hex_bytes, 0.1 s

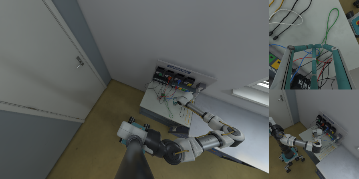R 483 1076 316, 0 100 9, -100 0 6, 2, tips 0 -8 199, 6 3 199, -6 3 199. Base. Camera 1943, -1 91 42, 100 1 0

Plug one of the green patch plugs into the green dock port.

815895882800800800FA8800800800800800800800800800800800800
